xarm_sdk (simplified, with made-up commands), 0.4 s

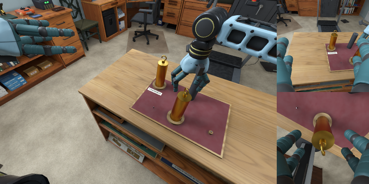R 502 -97 220, 0 -1 -100, 20 -98 1, 72, tips 19 -44 131, 19 44 131, -19 43 131, -19 -43 131. L 403 286 421, 83 -47 -29, -47 -88 7, 112, tips 19 66 131, 19 -66 131, -19 -66 131, -19 66 131. Camera 131 17 562, 66 13 -74, 20 -98 0
right.set_servo_cartesian([502.3, -96.9, 220.3, 179.5, 0.3, 11.8])
right.set_gripper_position(546)
right.move_thumb(18.9, -44.0, 131.3)
right.move_index(18.6, 44.0, 131.0)
right.move_middle(-18.6, 43.1, 131.0)
right.move_ring(-18.6, -43.2, 131.3)
left.set_servo_cartesian([402.9, 286.5, 421.2, 166.7, -72.5, -15.3])
left.set_gripper_position(850)
left.move_thumb(18.6, 66.1, 131.0)
left.move_index(18.6, -66.2, 131.0)
left.move_middle(-18.6, -66.2, 131.0)
left.move_ring(-18.6, 66.2, 131.0)

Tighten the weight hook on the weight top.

right.set_servo_cartesian([484.7, -102.5, 268.3, 179.0, -4.4, 16.4])
right.set_gripper_position(532)
right.move_thumb(18.9, -43.0, 131.3)
right.move_index(18.6, 43.7, 131.4)
right.move_middle(-18.6, 43.7, 131.2)
left.set_servo_cartesian([402.6, 286.4, 421.3, 166.9, -72.5, -15.3])
